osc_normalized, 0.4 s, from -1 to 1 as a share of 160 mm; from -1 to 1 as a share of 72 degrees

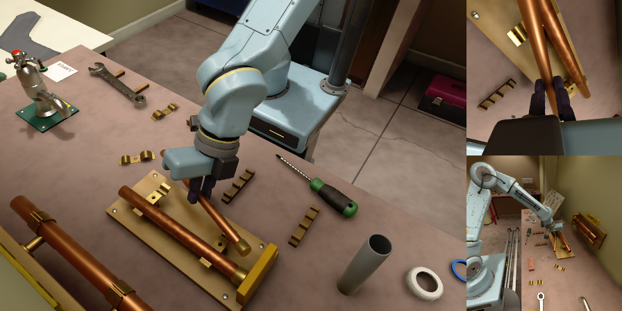R 553 182 83, 38 0 -92, 87 -35 36, 14. Camera 783 394 530, -55 -37 -75, -59 81 3

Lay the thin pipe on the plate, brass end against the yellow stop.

[0.070, -0.053, -0.014, -0.084, -0.009, 0.205, 0.80]
